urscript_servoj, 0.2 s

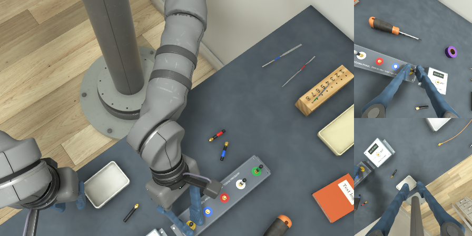R joints 66 36 -49 78 119 -141 105, 620 -305 156, 0 0 -100, -34 -94 0, 22. L joints 71 -20 -65 25 49 -72 90, 764 -114 70, 56 -1 -83, 29 -93 21, 14. Camera 801 -167 821, -33 18 -93, 48 88 0
servoj([1.1468, 0.6352, -0.8575, 1.3606, 2.0744, -2.4600, 1.8286]) # right
rq_move(210) # right
servoj([1.2334, -0.3458, -1.1319, 0.4363, 0.8535, -1.2555, 1.5780]) # left
rq_move(225) # left

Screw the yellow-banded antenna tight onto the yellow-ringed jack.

rq_move(211) # right
servoj([1.2313, -0.3482, -1.1336, 0.4377, 0.8433, -1.2588, 1.6179]) # left
rq_move(254) # left
